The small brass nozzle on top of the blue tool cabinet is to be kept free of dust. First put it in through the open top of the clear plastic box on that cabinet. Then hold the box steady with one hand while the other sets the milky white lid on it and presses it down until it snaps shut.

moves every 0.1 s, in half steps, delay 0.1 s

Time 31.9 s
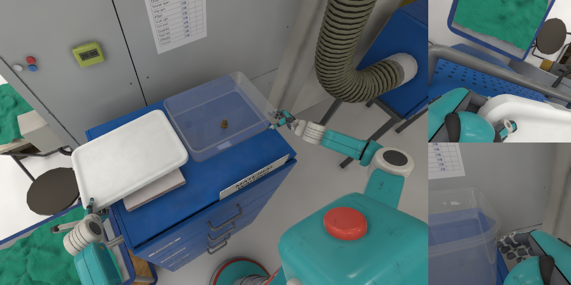C559 R554666374420557516519500598051t510501582i514561583m503561582r492561580l482562571e614632312 L420667302468520592493402519000t512474581i513467581m504468580r492469580l482465572e468635236

L499488493512500504500r500505497l501502499
L498480490520500506500
L494470486521500507500
L491460484520500506500t505466469m500510493r500507496
L491448484513500505500
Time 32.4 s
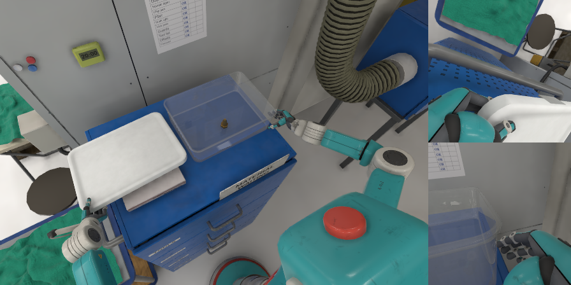C559 R554665374420557516519500598051t510501582i514561583m503561582r492561580l482562571e614632312 L418662300467506594498400506000t511473580i513466581m504466581r493467580l482466571e466635230

L495436484508500502500t505466470m500511493r500508495
L499432486
L502432488
L505442491
L506458494
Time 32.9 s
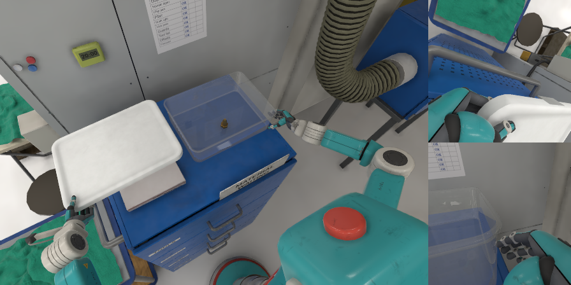C559 R554665373420557516519500598051t510501582i514561583m503561582r492561580l482562571e614632312 L417648298467501594500400501000t511473580i513466581m503467581r492468580l482467571e466630227

L505476496
hold
L502496496
Lt505466471
hold
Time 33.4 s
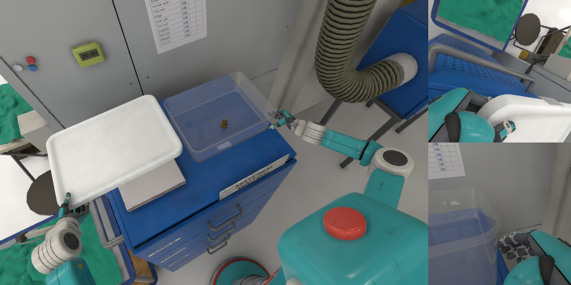C559 R554665374420557516519500598051t510501582i514561583m503561582r492561580l482562571e614632312 L417642297467501594500400501000t511473580i513466581m503467581r492468580l483467571e465628226

hold
hold
L504498497
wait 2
L516496504
R502500496503500499500 L530492511502500501500
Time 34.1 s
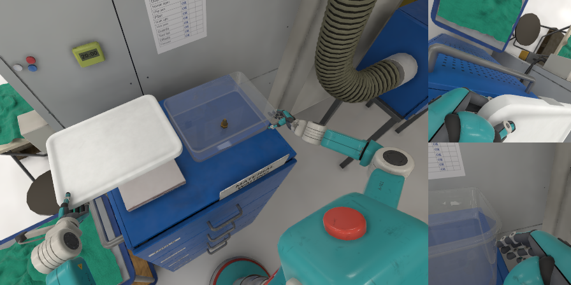C559 R554665373420557516519500598051t510501582i514561583m503561582r492561580l482562571e614632312 L417642297467501594500400501000t511473580i513466581m503467581r492468580l483467571e465628226

R501500498 L554488522501500503500
R499498497504498500500 L574484530499500502500t504466472
R499498497504496500500 L588482535499500502500
R501498498505494498500 L593480538498500504500
R500498500507494499500 L594480541496500503500
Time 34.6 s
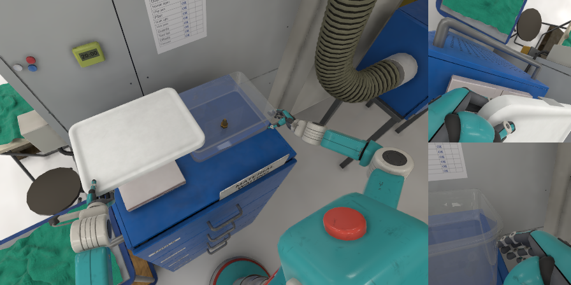C559 R554665374420557516517497598051t510501582i514561583m503561582r492561580l482562571e614632312 L434638305467502594502400503000t510473581i513467581m503467581r492468580l483467571e465626224

R497500501507494499500 L594480541497500501500
R497500501510492498500 L592486540499500502500
R498498499510492498500 L592490540498500504500
R501498498510492498500 L594496541
R498498499508494497500 L595500539499500502500
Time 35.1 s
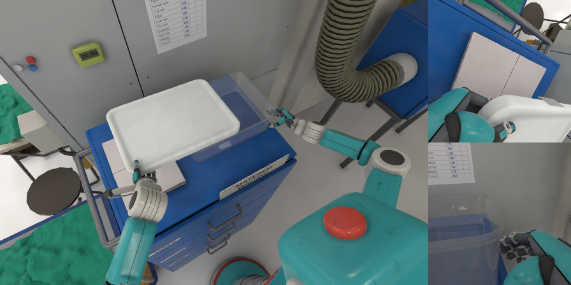C559 R553665375419557515510489599051t510501582i514561583m503561582r492561580l482562571e613633312 L458635317466504594506400506000t510474581i513467581m503467581r492467580l483467571e467623233

R498500499508494497500 L593504538496500503500
R499500497507494499500 L592504540496500503500e532486571
R498500495504496500500 L589504538
R497498496504498500500t500501500 L580504533499500502500
R498498495504498500500 L560504523
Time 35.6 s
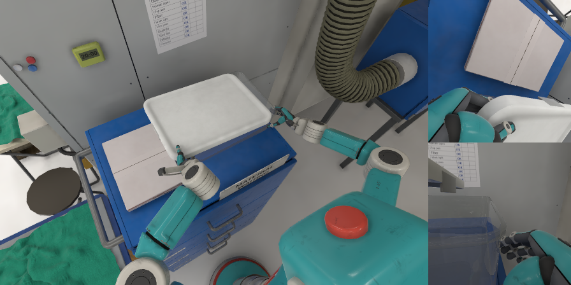C559 R553665376419557514505483598052t510500582i514561583m503561582r492561580l482562571e613634313 L483636328466506594508401509000t510474581i513467581m503467581r492468580l483467571e474620250

R498500495503498499500t500502500 L538502513499500502500
L518500505
hold
hold
hold
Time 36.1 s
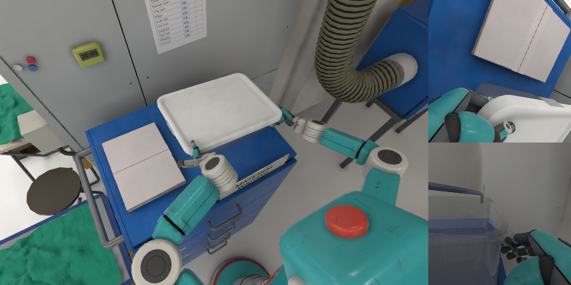C559 R553665376419557514504482598051t510501582i514561583m503561582r492561580l482562571e612634313 L490637331466507594510401511000t510474581i513467581m503467581r492467580l483467571e479619257

hold
R502500492 L498498495
hold
R500500491 L498498495
hold
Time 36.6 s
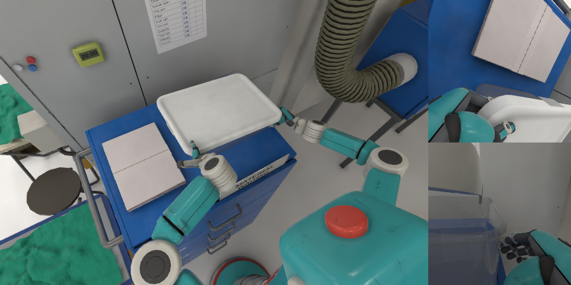C559 R553665376419557514504482598050t510501582i514561583m503561582r492561580l482562571e613634313 L490637331466507594510401511000t510474581i513467581m503467581r492467580l483467571e479619257

hold
hold
L498508495503498499500
L499520493504496497500
L499530493502494496500i499517489m501510494r502508495l500501500
L499534493
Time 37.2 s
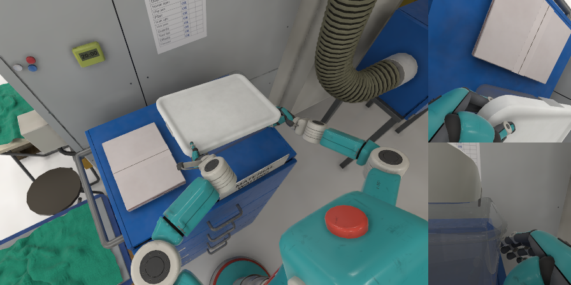C559 R553665376419557514504482598050t510501582i514561583m503561582r492561580l482562571e613634313 L489639331465506593509401510000t510474581i513467581m503467581r492467580l483467571e478621257

L501528494
L500518496
L500508496
Lt505466472m501509495r502507496l500501500
L500500496
